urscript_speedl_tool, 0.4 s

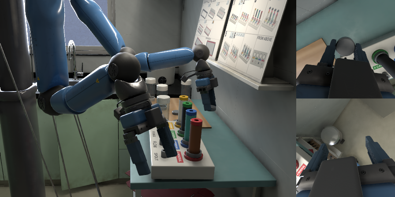R 29 308 546, 36 88 -30, -63 0 -78, 94. L 268 345 1073, 23 96 -14, -55 1 -84, 46. Base. Camera 486, 1 28 96, 100 -2 0

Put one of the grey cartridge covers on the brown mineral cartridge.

speedl(in_tool([0.000, 0.000, 0.000, 0.00, 0.00, 0.00]), a=5) # right
rq_move(0) # right
speedl(in_tool([0.101, 0.211, -0.067, -0.04, -0.03, 0.06]), a=5) # left
rq_move(141) # left
set_base([0.000, 0.000, 0.000])
